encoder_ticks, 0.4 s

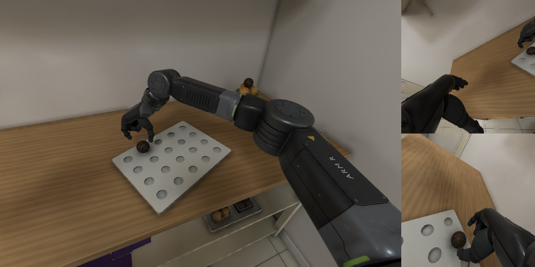R joints 98 11 -85 61 101 -60 -20, 607 58 72, 0 0 -100, 38 92 0, 38, tips 15 10 124, 15 83 125, 7 43 74, -10 40 66, -22 39 59. L joints 149 68 -92 136 100 -111 91, 317 283 242, 0 0 -100, -88 -48 0, 96, tips 15 12 123, 21 -106 124, 4 -106 125, -13 -107 122, -28 -104 102. Torso joints 215. Base. Head -15 33. Camera 139 -20 451, 74 -21 -63, -25 -97 3
3168,2169,1081,2738,3194,1367,1819,38,15,10,124,15,83,125,7,43,74,-10,40,66,-22,39,59,3743,2820,1002,3600,3182,786,3087,96,15,12,123,21,-106,124,4,-106,125,-13,-107,122,-28,-104,102,215,0,0,2048,1882,2420

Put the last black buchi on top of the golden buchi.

3127,2175,1073,2750,3169,1399,1816,28,15,16,124,15,74,125,7,43,74,-10,40,66,-21,39,59,3743,2820,1002,3600,3183,785,3088,96,15,12,123,21,-106,124,4,-106,125,-13,-107,122,-28,-104,102,215,0,0,2048,1881,2419
